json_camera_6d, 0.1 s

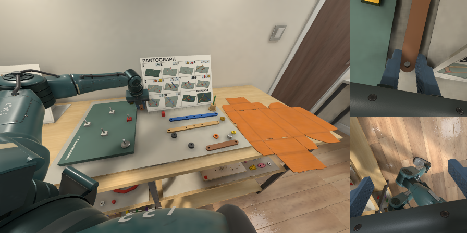R 482 281 152, 0 78 63, 17 62 -77, 110. L -198 -57 686, -6 52 85, 98 -13 15, 22. Base. Camera 426, 0 -78 -63
{"right": {"position": [0.482, 0.281, 0.152], "rotation": [0.986, -0.104, 0.132, 0.168, 0.618, -0.768], "gripper": 0.110}, "left": {"position": [-0.198, -0.057, 0.686], "rotation": [-0.185, -0.845, 0.502, 0.981, -0.128, 0.146], "gripper": 0.022}, "base": [0.000, 0.000, 0.000]}

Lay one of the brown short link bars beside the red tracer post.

{"right": {"position": [0.482, 0.281, 0.151], "rotation": [0.986, -0.104, 0.132, 0.168, 0.618, -0.768], "gripper": 0.110}, "left": {"position": [-0.204, -0.080, 0.652], "rotation": [-0.377, -0.809, 0.452, 0.916, -0.252, 0.313], "gripper": 0.012}, "base": [0.000, 0.000, 0.000]}
